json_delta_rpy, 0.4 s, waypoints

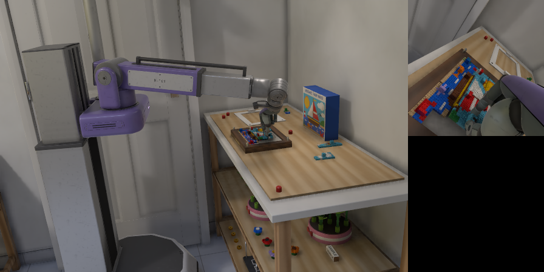R 641 -34 64, 0 0 -100, -15 99 0, 0, tips 16 41 122, 16 65 122, 6 34 81, -8 30 71, -17 31 64. Base. Camera 384 -1516 582, 0 95 -33, 100 -3 -8

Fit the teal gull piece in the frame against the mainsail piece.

{"arm": {"position": {"x": 0.1, "y": -0.5, "z": -3.8}, "rotation": {"roll": -0.3, "pitch": -1.8, "yaw": -0.6}, "thumb": {"thumb_x": -0.3, "thumb_y": 5.2, "thumb_z": -2.1}, "index": {"index_x": 0.4, "index_y": -3.2, "index_z": -0.6}, "middle": {"middle_x": 0.1, "middle_y": -1.0, "middle_z": -1.5}, "ring": {"ring_x": -0.1, "ring_y": -0.1, "ring_z": -1.6}, "little": {"little_x": 1.0, "little_y": -0.6, "little_z": 1.6}}, "base": {"forward": 0.0, "left": 0.2, "turn_left": 0.0}}
